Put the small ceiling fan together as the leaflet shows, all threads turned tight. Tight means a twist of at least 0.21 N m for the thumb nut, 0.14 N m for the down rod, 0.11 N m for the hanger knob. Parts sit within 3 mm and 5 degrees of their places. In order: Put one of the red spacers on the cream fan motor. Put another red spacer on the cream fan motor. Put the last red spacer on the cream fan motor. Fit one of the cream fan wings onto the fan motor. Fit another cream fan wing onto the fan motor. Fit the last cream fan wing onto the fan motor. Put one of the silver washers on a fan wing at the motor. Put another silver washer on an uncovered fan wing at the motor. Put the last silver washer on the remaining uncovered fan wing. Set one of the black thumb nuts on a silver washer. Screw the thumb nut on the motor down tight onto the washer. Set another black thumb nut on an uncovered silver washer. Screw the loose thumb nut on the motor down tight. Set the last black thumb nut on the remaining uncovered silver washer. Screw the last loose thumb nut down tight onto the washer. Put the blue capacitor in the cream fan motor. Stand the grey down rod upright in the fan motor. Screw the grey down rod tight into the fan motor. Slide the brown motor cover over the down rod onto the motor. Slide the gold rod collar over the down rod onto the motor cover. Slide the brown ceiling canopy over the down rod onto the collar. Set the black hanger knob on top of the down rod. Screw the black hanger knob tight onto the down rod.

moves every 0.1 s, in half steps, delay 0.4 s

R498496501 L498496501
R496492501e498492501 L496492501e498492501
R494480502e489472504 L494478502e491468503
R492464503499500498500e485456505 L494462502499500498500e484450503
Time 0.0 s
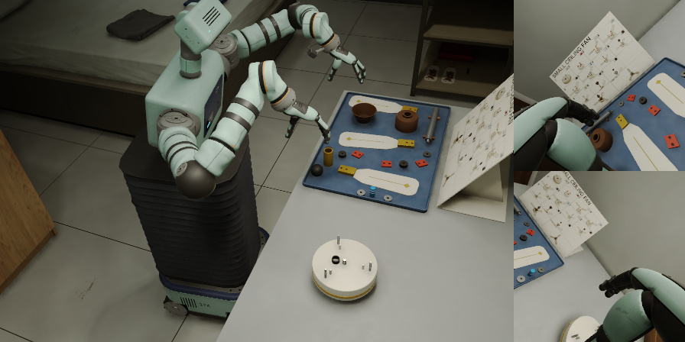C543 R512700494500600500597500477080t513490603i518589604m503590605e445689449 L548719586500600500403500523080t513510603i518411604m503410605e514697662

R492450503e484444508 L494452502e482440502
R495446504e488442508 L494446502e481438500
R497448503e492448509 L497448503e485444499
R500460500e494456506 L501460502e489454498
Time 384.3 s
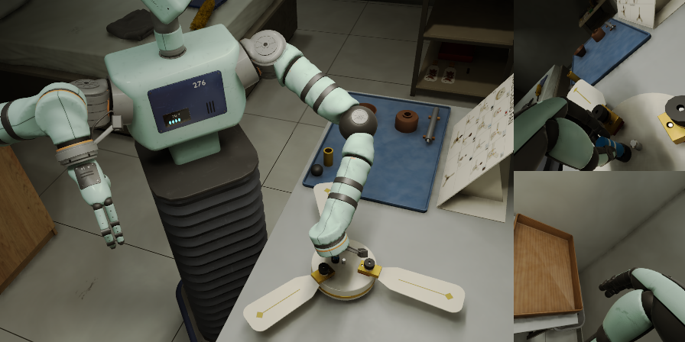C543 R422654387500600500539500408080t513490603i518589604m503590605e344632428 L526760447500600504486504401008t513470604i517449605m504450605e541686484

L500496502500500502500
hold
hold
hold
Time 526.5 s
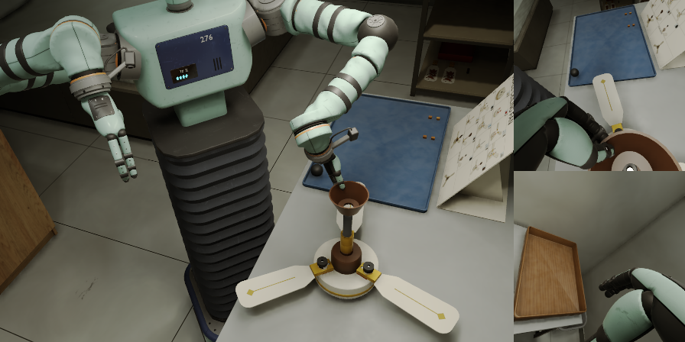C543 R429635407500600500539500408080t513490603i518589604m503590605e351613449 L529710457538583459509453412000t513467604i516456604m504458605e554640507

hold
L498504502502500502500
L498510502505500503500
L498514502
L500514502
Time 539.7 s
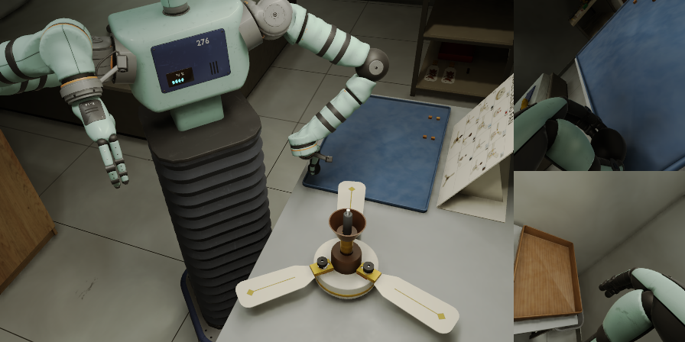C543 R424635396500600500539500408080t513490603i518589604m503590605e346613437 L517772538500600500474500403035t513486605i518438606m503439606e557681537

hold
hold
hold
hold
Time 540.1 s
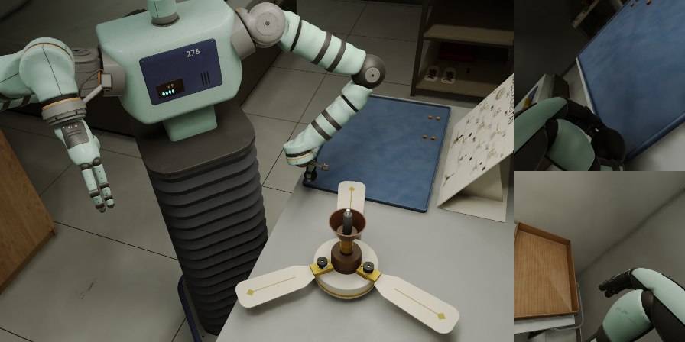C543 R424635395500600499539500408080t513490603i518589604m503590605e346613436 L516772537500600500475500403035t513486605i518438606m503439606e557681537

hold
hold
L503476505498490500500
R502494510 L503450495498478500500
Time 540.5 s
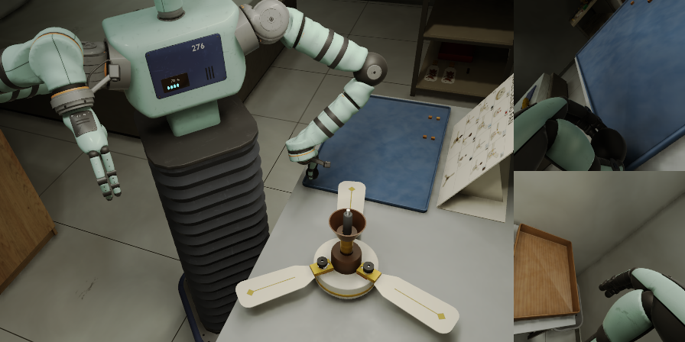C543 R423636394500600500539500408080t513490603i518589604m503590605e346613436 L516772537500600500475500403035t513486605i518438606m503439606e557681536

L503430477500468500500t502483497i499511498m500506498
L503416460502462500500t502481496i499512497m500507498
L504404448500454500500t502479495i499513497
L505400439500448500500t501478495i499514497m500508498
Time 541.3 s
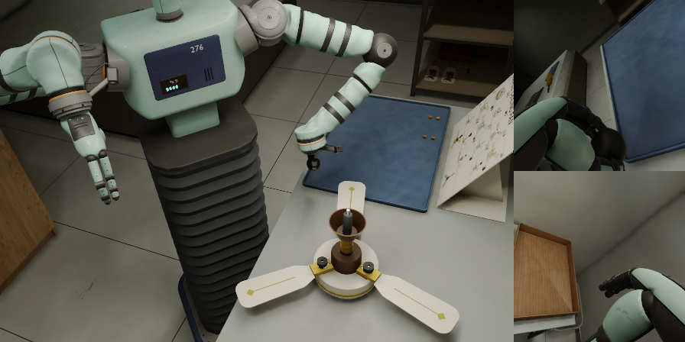C543 R424636394500600500539500408080t513490603i518589604m503590605e346613436 L518750527500600499511499401035t513486605i518438606m503439605e564660537

L512432427500446500500
L512438426500444500500
L511444424498444500500
L512450426498446500500
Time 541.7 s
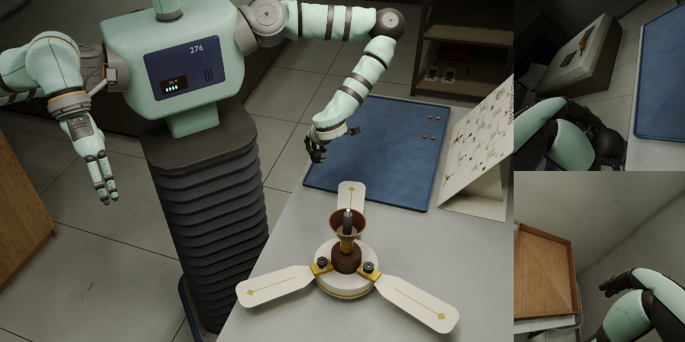C543 R424635395500600500539500408080t513490603i518589604m503590605e346613436 L520732513501600499550498413035t513486605i517438606m503439606e566647538

L513454429500446500500
L513458429498446500500
L513466429498446500500
L513470429500446500500
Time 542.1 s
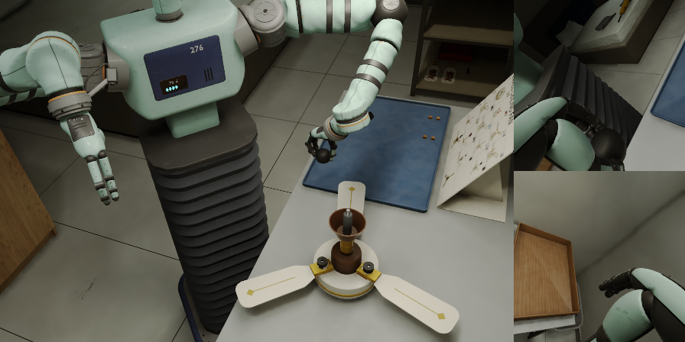C543 R424636394500600500539500408080t513490603i518589604m503590605e346613436 L523719496502600499581498441035t513486605i517438606m503439606e566640538

L513474429500446498500
L513480429498446498500
L513484429498446500500e497498478
L513490431498446500500t500478495e497498476
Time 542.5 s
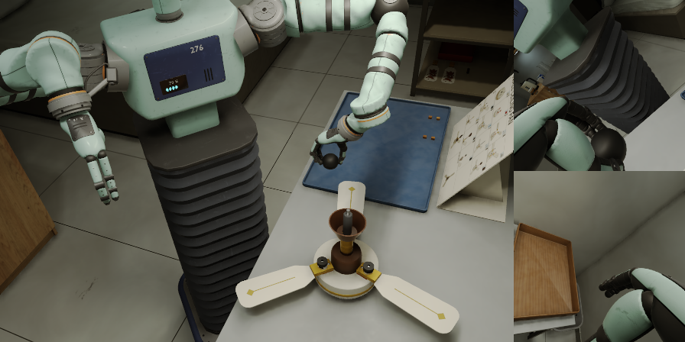C543 R424635395500600500539500408080t513490603i518589604m503590605e346613436 L526711480502600500598498479035t513486605i517438606m503439606e566638535

L513498433498446500500e497502478
L512504438498448500500e497506478
L510512444498452500500e495506479
L508522455496456501500
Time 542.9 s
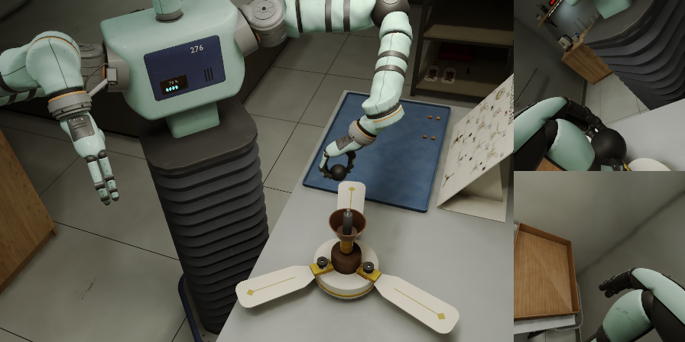C543 R424635394500600500539500408080t513490603i518589604m503590605e346613436 L529707464502600501598498521035t513486605i517438606m503439606e565638531

L506528472498466500500
L501520487498478498500
L500516498
hold
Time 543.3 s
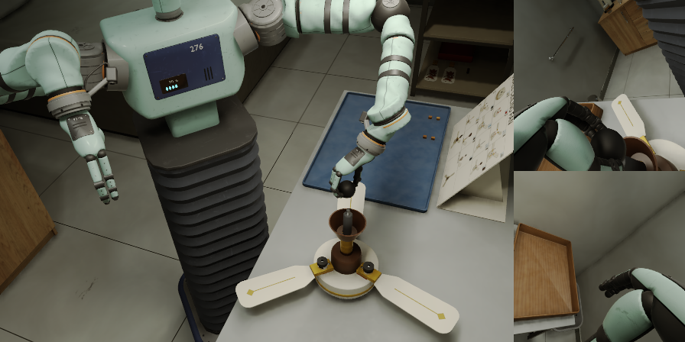C543 R424636394500600500539500408080t513490603i518589604m503590605e346614436 L532710450500600501583499556035t513486605i517438606m502439606e564640527

hold
L498498502500500500500
hold
L495500503
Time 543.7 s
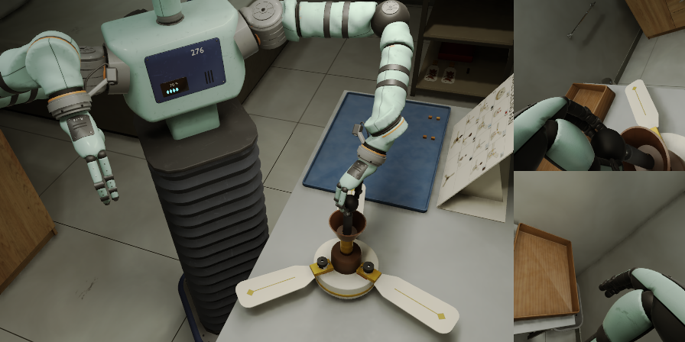C543 R424635394500600500539500408080t513490603i518589604m503590605e346614436 L533714447500600500574500567035t513486605i517438606m502439606e564641526

L493502504
L493502504
L495502505
hold
L498500502
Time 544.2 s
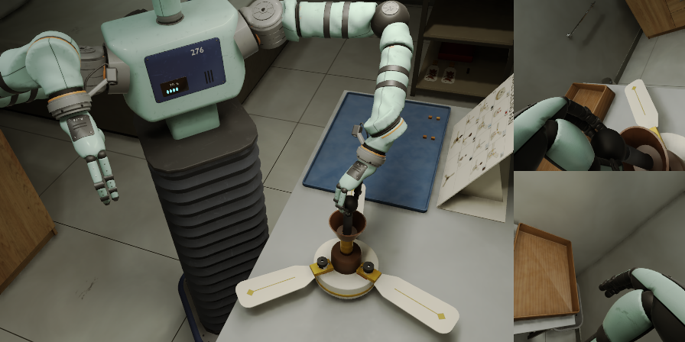C543 R424635394500600500539500408080t513490603i518589604m503590605e346614436 L532715447500600500574500567035t513486605i517438606m502439606e564641526

L498500500
L498500498
L498500498
L498502498
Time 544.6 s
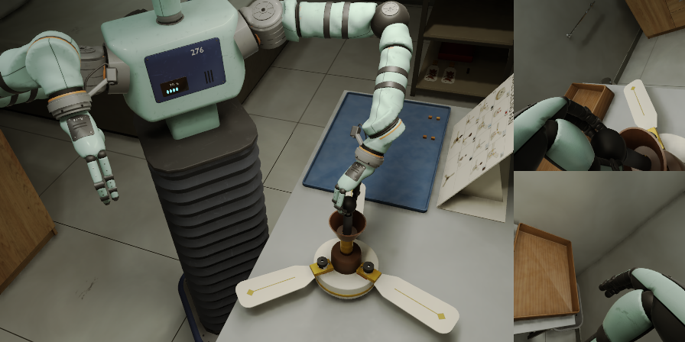C543 R424635394500600500539500408080t513490603i518589604m503590605e346614436 L532716447500600500574500567035t513486605i517438606m502439606e564641526

hold
L498504500
L498506500t500479495m501508497
hold
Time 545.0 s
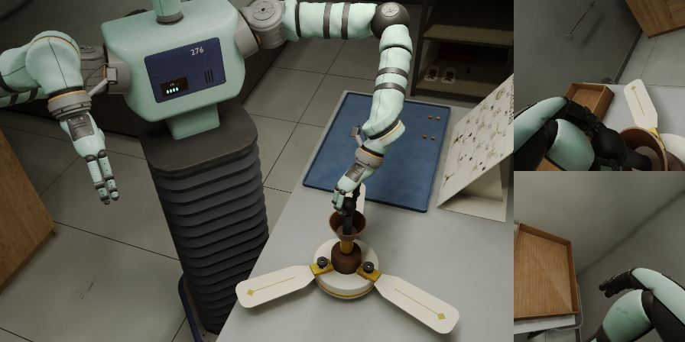C543 R424635395500600500539500408080t513490603i518589604m503590605e346614436 L532716447500600500574500567035t513486605i517438606m502439606e564641525

L500508500
hold
hold
L498498502
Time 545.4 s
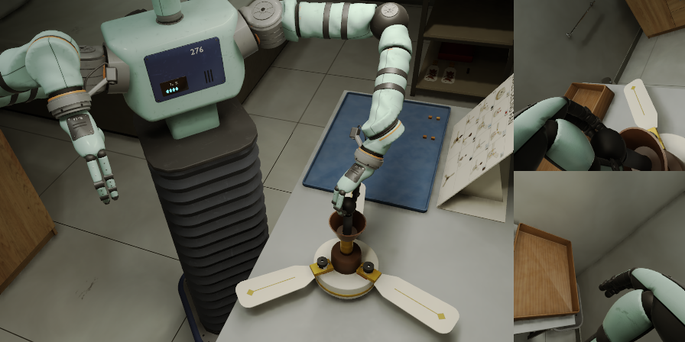C543 R423635395500600500539500408080t513490603i518589604m503590605e346614436 L532716447500600500574500567035t513486604i517439606m503440605e564642525

hold
hold
hold
hold
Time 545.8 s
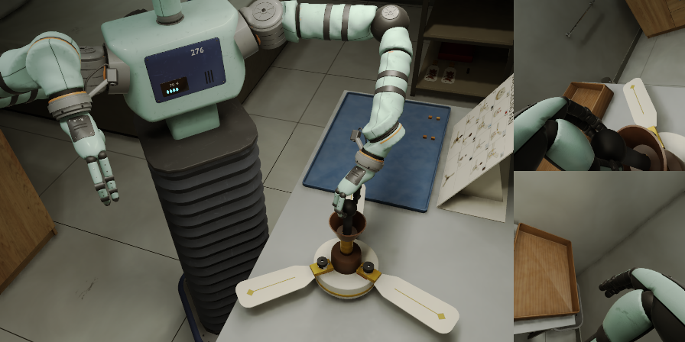C543 R424636394500600500539500408080t513490603i518589604m503590605e346614436 L532718447500600500574500567035t512486604i517439606m503439605e564642525

hold
L496496501
hold
hold
hold
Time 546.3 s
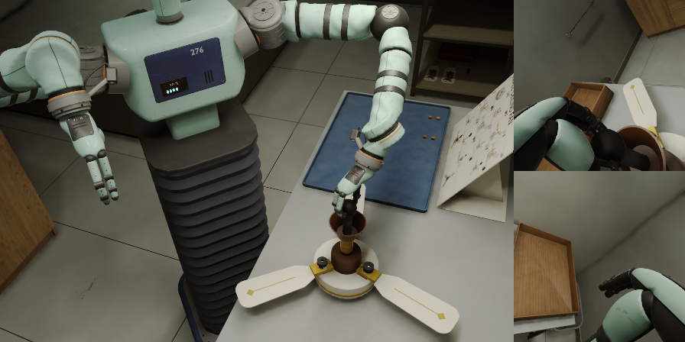C543 R424635394500600500539500408080t513490603i518589604m503590605e346614436 L532718447500600500574500567035t511486604i517439606m503439605e564642525

hold
L496500501
L498504500t503478495m501507498
L498506502
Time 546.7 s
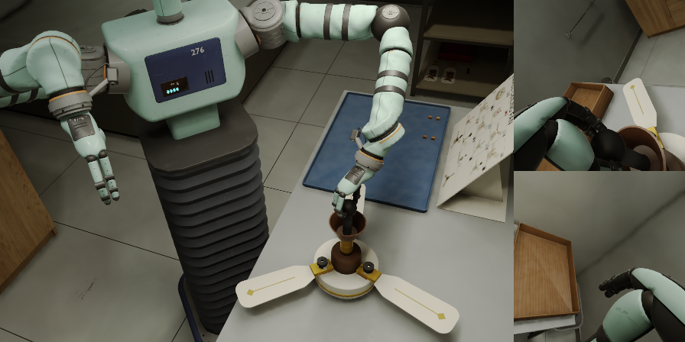C543 R424635394500600500539500408080t513490603i518589604m503590605e346614436 L532718447500600500574500567035t511487604i517439606m503439605e564642525

L497506503
hold
hold
L498506502502542500500t503476495i500512497
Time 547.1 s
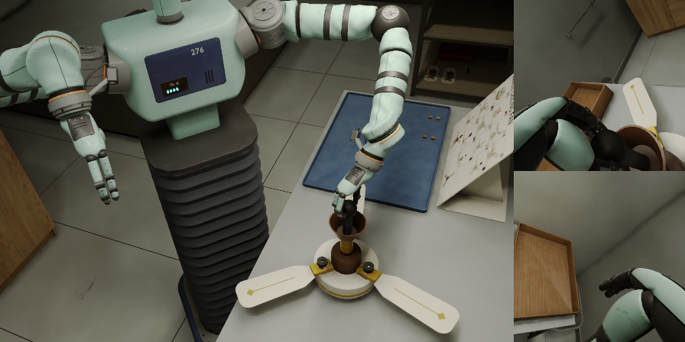C543 R424635395500600500539500408080t513490603i518589604m503590605e346614436 L532718447500600500574500567035t511487604i517439606m503440605e564643525

L498506502502584500500t503475494
L496506501500600500500e477538437
L496506501500602500500t503475494i499513497
L496504501500602500500
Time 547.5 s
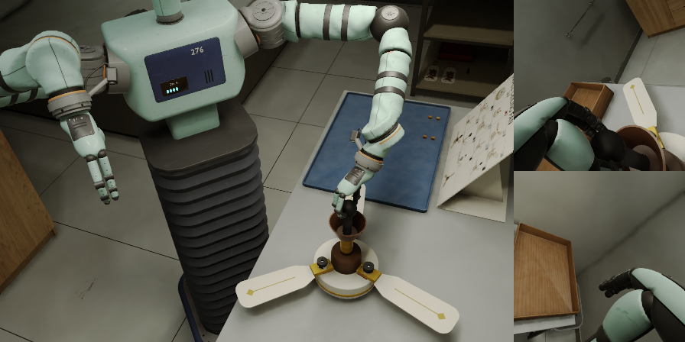C543 R423635395500600500539500408080t513490603i518589604m503590605e346614436 L532718447501600500582499557035t512487604i517440605m503440605e564645523

L496504501500602500500
L496506501502602500500
L496506501502604500500
L496506501500602498500t498475494
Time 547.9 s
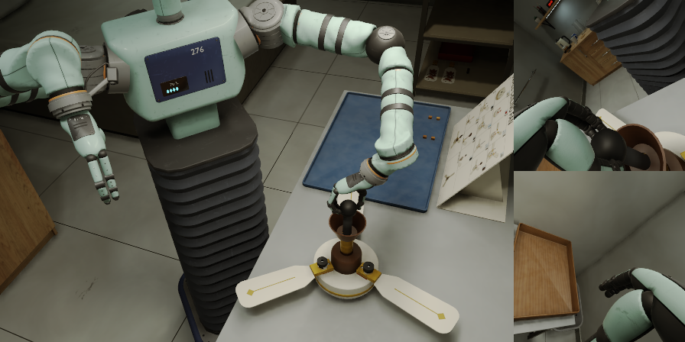C543 R424635395500600500539500408080t513490603i518589604m503590605e346614436 L532718447500600499599500485034t514487604i518439605m503440605e558651509

L496504501500602498500
L496504499500602500500
L496506499500602500500e475500473
L496506499502602498500t496477494i500515496
